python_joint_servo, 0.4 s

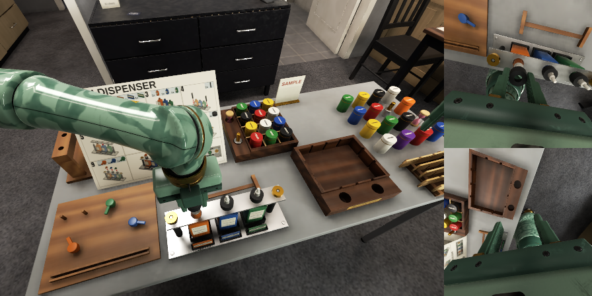R joints 132 78 -114 109 -121 118 -145, 416 -424 310, 1 1 -100, -71 -71 -1, 59. L joints 97 24 -100 125 114 -99 146, 338 59 180, -1 0 -100, 25 -97 -1, 31. Torso joints 313. Base. Head 0 51. Camera 152 0 593, 63 0 -78, 0 -100 0
right.servo_j([2.296, 1.368, -1.985, 1.905, -2.108, 2.062, -2.527])
right.gripper.move(0.059)
left.servo_j([1.692, 0.422, -1.742, 2.181, 1.993, -1.727, 2.552])
left.gripper.move(0.031)
torso.move(0.313)
base.move(0.000, 0.000, 0.000)
head.move(-0.002, 0.889)

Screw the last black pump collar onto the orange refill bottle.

right.servo_j([2.298, 1.368, -1.984, 1.905, -2.108, 2.064, -2.529])
left.servo_j([1.625, 0.428, -1.749, 2.168, 1.919, -1.722, 2.542])
left.gripper.move(0.020)
